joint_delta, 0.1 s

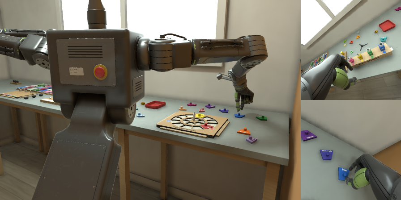R joints 99 67 -123 78 65 -41 59, 549 -531 51, 1 0 -100, 86 -51 1, 13, tips 15 27 125, 15 66 126, 7 43 75, -10 40 66, -21 39 60. L joints 42 103 -31 138 80 -63 46, 349 339 220, 0 0 -100, -100 1 0, 13, tips 15 -27 124, 15 -66 126, 6 -43 74, -10 -40 66, -21 -39 59. Torso joints 390. Base. Camera -689 -382 372, 94 26 -23, 27 -96 0

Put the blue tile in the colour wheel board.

R465495521493478506515499i499500500m500500500l500500500 L501500502500502498499501t500500500i500500500m500500500r500500500l501500500 T499 B500500500
